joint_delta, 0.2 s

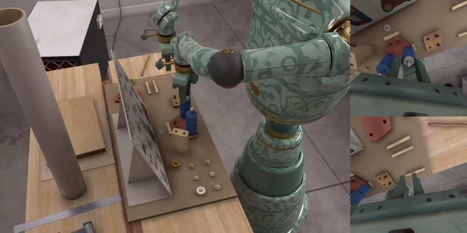R joints 89 69 -114 121 -128 80 -133, 348 -323 112, 0 0 -100, -25 -97 0, 20. L joints 90 -10 -110 82 113 -83 77, 355 -112 124, 0 0 -100, -65 -76 0, 37. Torso joints 442. Base. Camera 679 791 959, -21 -68 -70, -94 33 -3

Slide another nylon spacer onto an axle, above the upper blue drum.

R500500500500500500500500 L500500500499499500500505 B500500500
